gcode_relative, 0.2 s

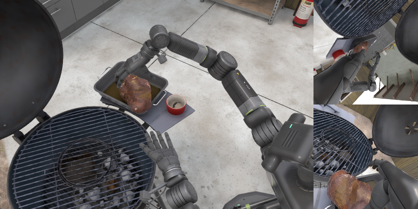R 564 -543 164, 0 4 -100, 99 10 1, 96, tips 15 -28 114, 21 121 114, 4 122 115, -13 122 112, -28 118 91. L 545 -243 244, 11 -78 62, -8 61 79, 29, tips 55 -104 74, 26 -141 100, 4 -154 102, -17 -145 98, -39 -120 89. Camera 627 254 971, -12 -63 -77, -98 18 0

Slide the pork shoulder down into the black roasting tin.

T1 G91 G1 X-3.4 Y18.3 Z2.6 A0.1 B0.5 C-3.8 S96.0
T2 G91 G1 X0.0 Y0.0 Z0.0 A0.0 B0.0 C0.0 S28.8
